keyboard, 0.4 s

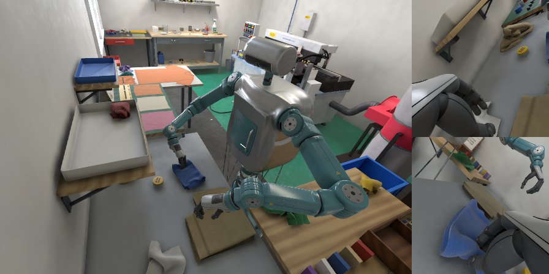R -80 838 828, 11 97 -20, 49 -23 -84, 7, tips 16 34 124, 21 55 126, 5 56 125. L 57 657 406, -9 100 1, 98 9 -15, 26, tips 15 -26 124, 21 -68 126, 4 -67 125. Base. Camera 860, 4 59 80, 100 -7 0

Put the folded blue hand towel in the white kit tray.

R> d1 r6 s1 x6
